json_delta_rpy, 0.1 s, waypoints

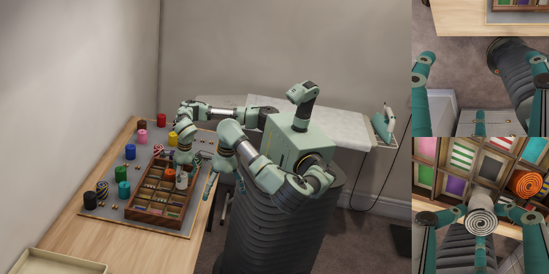R 465 -136 945, -1 0 -100, -64 -77 0, 48, tips 0 -32 147, 28 16 146, -28 16 146. L 422 165 1126, 0 0 -100, 0 -100 0, 142, tips 0 82 147, 71 -41 147, -71 -41 147. Base. Camera 900 1118 2014, -32 -78 -54, -94 32 10

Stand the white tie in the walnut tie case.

{"right": {"position": {"x": 0.3, "y": 1.0, "z": -8.9}, "rotation": {"roll": -0.3, "pitch": -0.4, "yaw": 0.0}, "grip": 0.24, "thumb": {"thumb_x": 0.0, "thumb_y": 10.6, "thumb_z": -3.2}, "index": {"index_x": -12.3, "index_y": -7.2, "index_z": -4.5}, "middle": {"middle_x": 12.5, "middle_y": -8.0, "middle_z": -5.0}}, "left": {"position": {"x": 0.2, "y": -0.2, "z": 0.0}, "rotation": {"roll": 0.0, "pitch": -0.1, "yaw": 0.0}}, "base": {"forward": 0.2, "left": 0.2, "turn_left": 0.0}}
